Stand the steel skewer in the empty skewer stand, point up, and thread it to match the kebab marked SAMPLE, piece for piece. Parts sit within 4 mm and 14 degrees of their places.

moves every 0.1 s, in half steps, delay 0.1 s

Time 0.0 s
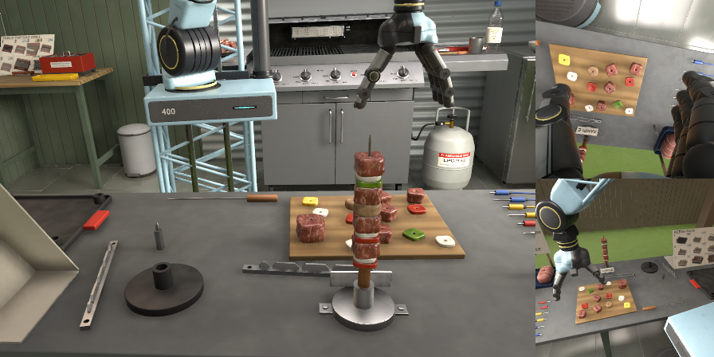C522 R574554496500600500600500502153t500408676i530590678m500590678r470590678e488419539

hold
B495500500
B483500500
B467500500
B454500500
B447500499
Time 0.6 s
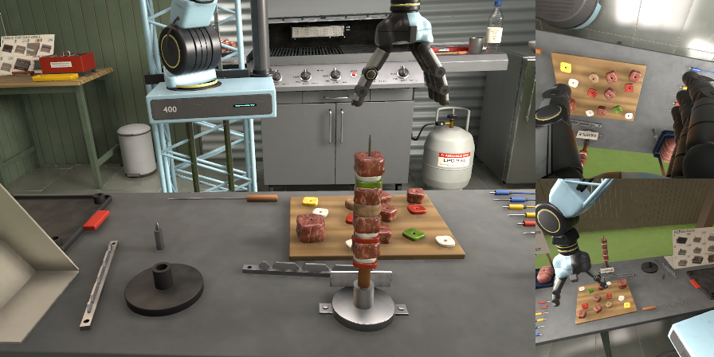C522 R573554508500600500600500502153t500408676i530590678m500590678r470590678e487419551

B448500499
B455500499
B469500500
B485500500
hold
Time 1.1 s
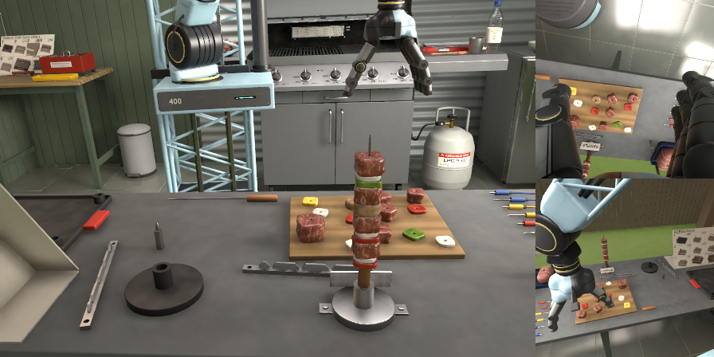C522 R572554527500600499600500502153t500408676i530590678m500590678r470590678e486419569

hold
hold
hold
hold
hold
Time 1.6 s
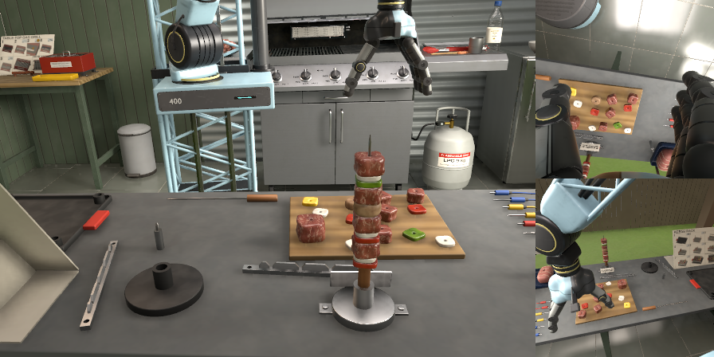C522 R572554527500600500600500502153t500408676i530590678m500590678r470590678e486419570

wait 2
Ri500506497r500506497
Ri500517492r500517492
Ri500524487r500524487
Ri500526483r500526483
Ri500518486r500518486
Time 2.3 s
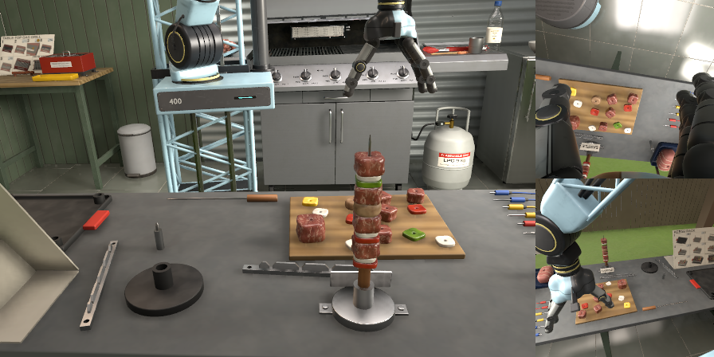C522 R572554527500600500600500502153t500408676i530606671m500590678r470606671e486419570

Ri500511491r500511491
hold
hold
R490502497500496500500t500502500m500499500
R480506497500492500500t500505500m500495500
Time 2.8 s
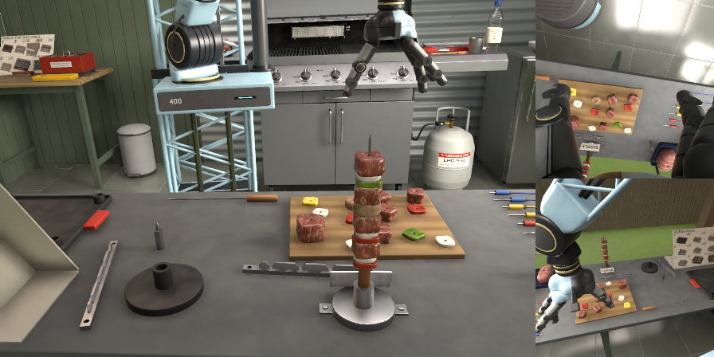C522 R572554527500600500600500502153t500407676i530625656m500590678r470625656e486419570

R472508494500490500500t500508500m500492500
R468510494500488500500t500510500m500490500
R462514494500486500500t500510499m500490499
R458514492500484500500t500509499m500490499
R452516491500482500500t500507500m500490500
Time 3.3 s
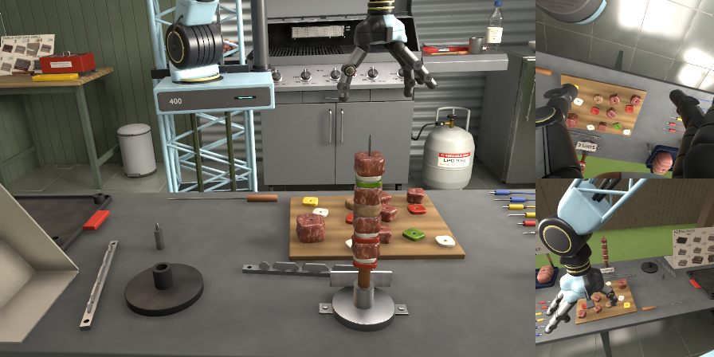C522 R566556525500600500599500512135t500419676i530625656m500578678r470625656e483418570

R449518489500480500500t500506500m500490500
R445520489500478500500t500507500m500489500
R441520489500476500500t500507500m500489500
R437520488500474500500t500508500m500489500
R435522488500474500500t500508499m500489500
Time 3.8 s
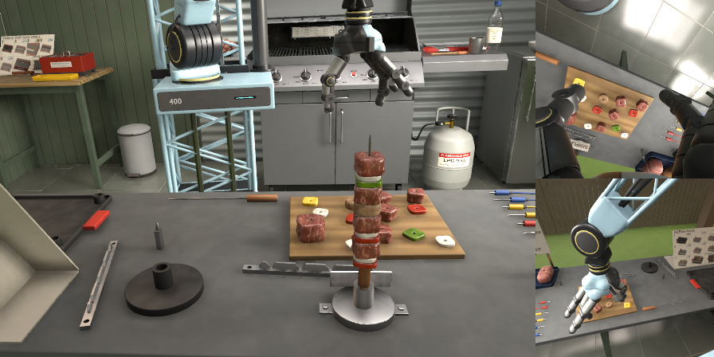C522 R552561523500600500595500531108t500430676i530625656m500561678r470625656e477416569

R437522488500476500500t500509500m500489500
R437522486500476500500t500509500m500489495
R437522486500474502500t500509500m500489490
R437524486500474502500t500509500m500489486
R437524488500474500500t500509500m500490487
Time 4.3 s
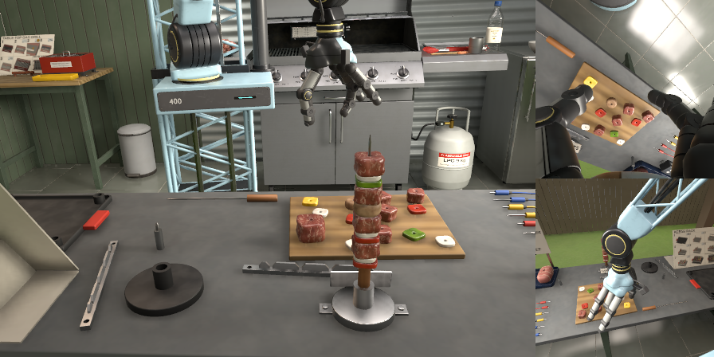C522 R535567519501600500585500552078t500441676i530625656m500542673r470625656e470415568

R437524488500476500500t500509497m500491492
R435524488500476500500t500510492m500491497
R437524488500474502500t500511487m500494499
R437524486500474502500t500511485m500495500
R435524486500476500500t500510489m500495500
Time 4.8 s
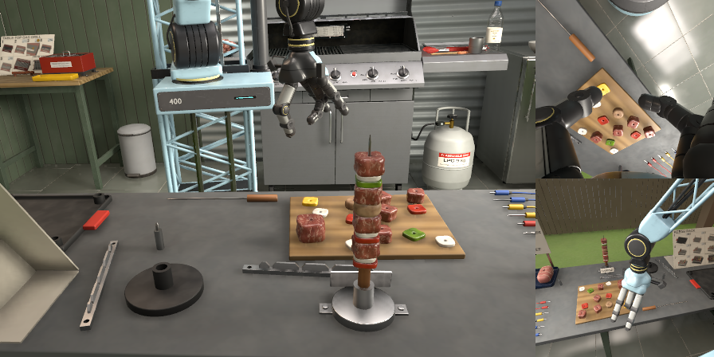C522 R519573516500600500571500571048t500457669i530625656m500528660r470625656e463415566

R435524486500476500500t500509494
R437524488498474500500t500507499
R439524488498474502500t500506500
R437524488500476502500t500505501
R437524486500476500500t500503500i500499501m500498499r500499501
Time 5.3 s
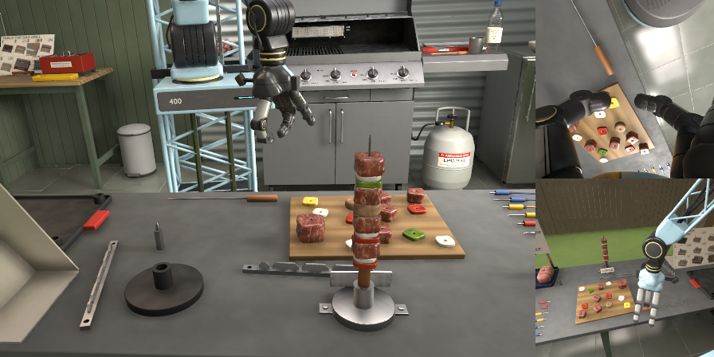C522 R501581513500600500551500586029t500471658i530625656m500523660r470625656e456416561

R437526488500474500500t500504498i500495504m500493497r500495504
R439526488500474500500t500502500i500499500m500501500r500499500
R441526487500476500500i500501499m500502501r500501499
R445526489498478502500
R448524491498480502500
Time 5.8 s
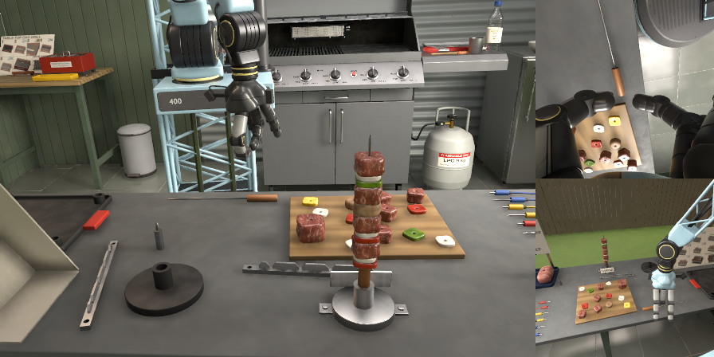C522 R486587510501600501532499595024t500475658i530623658m500521659r470623658e449418556

R454522491500482502500m500501500
R458520492500484500500
R464520492500484500500
R470520494500486500500
R478520495498490500500
